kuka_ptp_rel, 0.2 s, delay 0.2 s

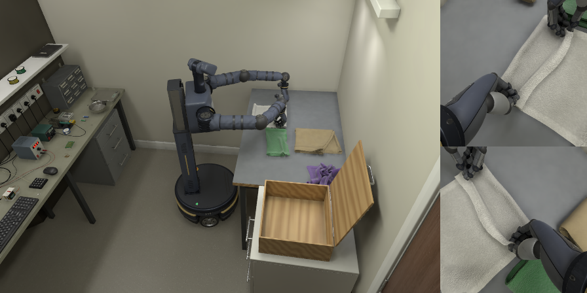R joints 90 13 -99 69 98 -67 51, 565 29 28, -54 15 -83, 84 19 -51, 0, tips 15 47 123, 21 62 125, 4 61 125, -13 56 122, -28 58 109. L joints 84 24 -86 35 100 -87 -25, 636 254 28, -55 14 -82, -62 59 52, 0, tips 15 -52 119, 21 -54 126, 3 -54 126, -13 -47 122, -27 -49 110. Torso joints 591. Base. Camera 105 -1837 1517, 2 75 -67, 99 -8 -7

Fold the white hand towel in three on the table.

R: PTP_REL {A1 -0.14, A2 0.05, A3 0.16, A4 -0.01, A5 0.10, A6 0.13, A7 -0.09}
R: GRIP(29.5)
R: SET_thumb({thumb_x -0.9, thumb_y -15.5, thumb_z 0.9})
R: SET_index({index_x 0.7, index_y 6.9, index_z 1.0})
R: SET_middle({middle_x 0.7, middle_y 5.4, middle_z -0.3})
R: SET_ring({ring_x 0.0, ring_y 4.3, ring_z -0.2})
R: SET_little({little_x 0.0, little_y 2.8, little_z 0.1})
L: PTP_REL {A1 -0.05, A2 -0.21, A3 0.01, A4 -0.47, A5 0.01, A6 -0.02, A7 -0.26}
L: GRIP(30.1)
L: SET_thumb({thumb_x 0.5, thumb_y 13.9, thumb_z 1.7})
L: SET_index({index_x 0.5, index_y -6.9, index_z -0.6})
L: SET_middle({middle_x -0.1, middle_y -7.1, middle_z -0.3})
L: SET_ring({ring_x 1.0, ring_y -4.2, ring_z -0.8})
L: SET_little({little_x 0.8, little_y 0.1, little_z -0.5})
